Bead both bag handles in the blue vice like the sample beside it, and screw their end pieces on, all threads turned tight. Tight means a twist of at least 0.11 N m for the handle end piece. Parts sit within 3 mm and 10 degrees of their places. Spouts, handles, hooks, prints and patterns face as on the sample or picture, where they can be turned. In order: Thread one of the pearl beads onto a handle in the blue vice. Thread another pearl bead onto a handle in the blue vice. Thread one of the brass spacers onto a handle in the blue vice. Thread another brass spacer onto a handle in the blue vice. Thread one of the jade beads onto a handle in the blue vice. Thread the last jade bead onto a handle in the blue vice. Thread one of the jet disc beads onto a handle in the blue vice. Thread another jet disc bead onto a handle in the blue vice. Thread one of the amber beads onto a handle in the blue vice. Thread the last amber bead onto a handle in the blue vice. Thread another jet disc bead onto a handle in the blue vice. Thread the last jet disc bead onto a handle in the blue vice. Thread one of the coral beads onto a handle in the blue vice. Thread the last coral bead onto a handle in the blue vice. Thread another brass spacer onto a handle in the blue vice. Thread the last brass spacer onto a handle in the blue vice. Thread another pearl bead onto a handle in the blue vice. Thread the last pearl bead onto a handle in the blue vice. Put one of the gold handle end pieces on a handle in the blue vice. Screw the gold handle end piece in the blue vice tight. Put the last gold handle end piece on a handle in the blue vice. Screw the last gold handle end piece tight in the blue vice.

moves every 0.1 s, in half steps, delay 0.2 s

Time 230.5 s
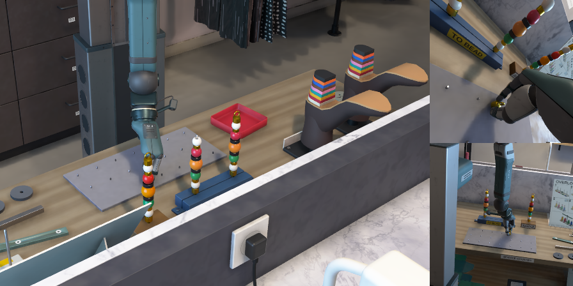C533 R464759612487599496529500404005t515532624i516561626m506543572e458620654

R498500500502516488500t500502499i500498499m500500499
R498500500502508494500t500501500i501500500m500500501
Rt500498500i500502500m500500502
R500498500t500496500i499504500
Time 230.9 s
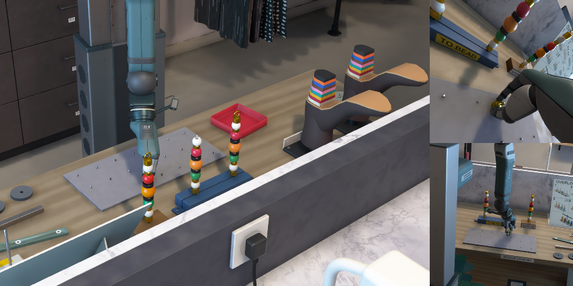C533 R464760612495600499517500401005t515532624i515561625m507543570e457620654

Rt500494500i499507500m500500501
Rm500500502
Ri500503500
hold
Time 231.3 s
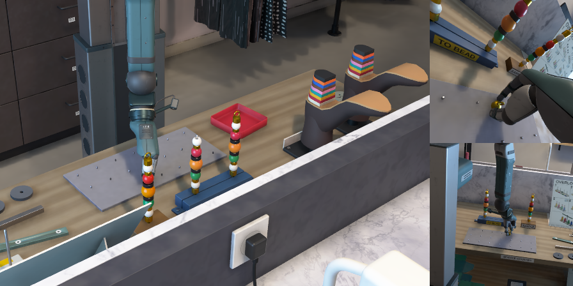C533 R464759612495600500517500401013t515527624i515566625m507543572e457619654

Rm500500501
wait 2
Rt500506500i500495500
R502500498t500505500
Rt500505500i500495500
Rt500504500i500495500
